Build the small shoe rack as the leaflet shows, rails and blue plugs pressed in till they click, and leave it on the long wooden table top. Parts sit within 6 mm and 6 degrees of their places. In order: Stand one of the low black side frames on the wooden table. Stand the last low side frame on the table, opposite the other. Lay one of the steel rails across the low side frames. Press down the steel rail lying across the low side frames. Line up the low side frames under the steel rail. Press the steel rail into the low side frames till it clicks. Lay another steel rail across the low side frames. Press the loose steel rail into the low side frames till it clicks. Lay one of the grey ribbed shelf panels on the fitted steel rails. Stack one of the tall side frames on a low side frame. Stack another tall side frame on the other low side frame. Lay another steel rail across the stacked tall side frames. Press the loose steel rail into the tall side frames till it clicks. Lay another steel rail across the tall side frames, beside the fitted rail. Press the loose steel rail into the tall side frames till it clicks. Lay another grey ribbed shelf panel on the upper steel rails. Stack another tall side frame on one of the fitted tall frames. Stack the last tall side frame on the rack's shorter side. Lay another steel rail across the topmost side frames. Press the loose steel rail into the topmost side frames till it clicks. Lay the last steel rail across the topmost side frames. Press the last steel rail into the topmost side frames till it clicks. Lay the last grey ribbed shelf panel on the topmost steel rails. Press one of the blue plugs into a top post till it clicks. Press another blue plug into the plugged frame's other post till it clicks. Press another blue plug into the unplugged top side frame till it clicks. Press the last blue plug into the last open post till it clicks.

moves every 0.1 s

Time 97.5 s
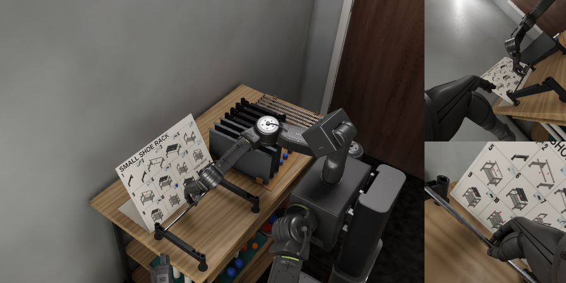C543 R484841528508599492420511559007t512532605i518552605m504551605r492534555l482533550e557781568 L466822440489579560510561422081t512510603i520411604m505411605r491466555l482467550e542809383

R501500500500500500500
hold
hold
hold
Rt498486500i500510500m500511500
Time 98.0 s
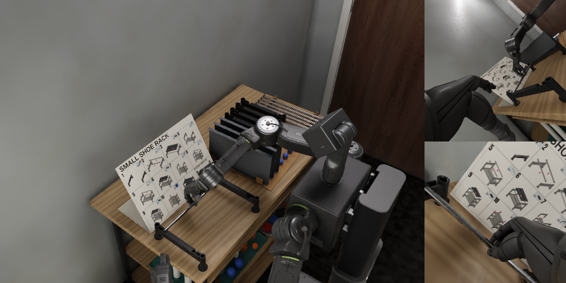C543 R484841528508599492420511559007t512531605i518552605m504551605r492534555l482533550e556781568 L466822440489579560510561422081t512510603i520411604m505411605r491466555l482467550e542809383

Rt498481498i499509499m500510498
Rt499482498m501509498
Rt499486498i500506500m500506500
Rt499498500i501502501m500502502
Rt499503501m499500502
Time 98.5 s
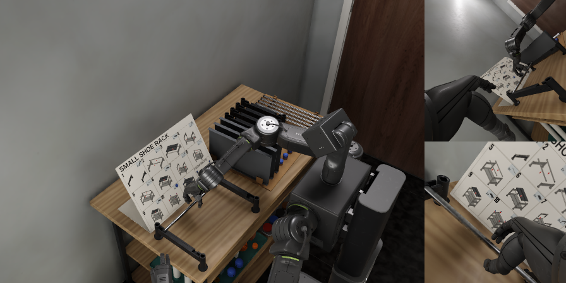C543 R484842528508599492420511559037t509513603i518562605m504563605r492534555l482533550e556781568 L465822440489579560510561422081t512510603i520411604m505411605r491466555l482467550e542809383

Rt500506501i500499500
Ri500499500
hold
hold
hold
R504477504498503502500 L505501522495494499500t500491501i500505501m500505500
